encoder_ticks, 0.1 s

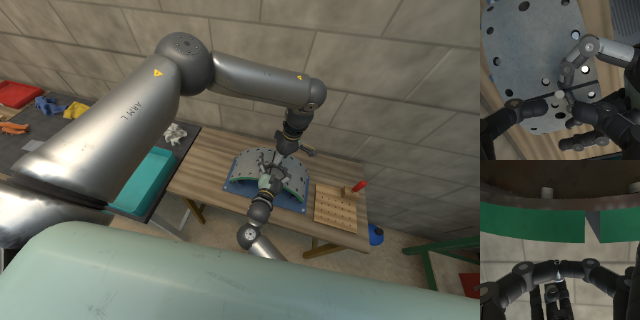R joints -6 1 -52 97 67 -6 -94, 527 -78 1040, 95 -26 -15, 26 97 -1, 0, tips 0 -12 129, 23 87 141, 0 6 131, -23 79 144. L joints 98 -7 -113 74 -69 14 142, 525 -84 1082, 0 0 -100, -87 50 0, 22, tips 0 20 129, 23 -103 129, 0 -19 131, -23 -100 131. Torso joints 933. Base. Head 10 56. Camera 124 12 1648, 55 10 -83, 17 -98 0
1980,2063,1458,3149,2811,1982,975,0,0,-12,129,23,87,141,0,6,131,-23,79,144,3163,1965,758,2887,1266,2206,3664,22,0,20,129,23,-103,129,0,-19,131,-23,-100,131,933,0,0,2048,2161,2685

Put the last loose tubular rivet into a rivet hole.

1980,2062,1458,3149,2811,1982,975,0,0,-6,126,23,90,139,0,-3,125,-23,79,144,3164,1968,758,2891,1266,2205,3665,21,0,20,129,23,-102,130,0,-19,131,-23,-103,129,933,0,0,2048,2161,2685
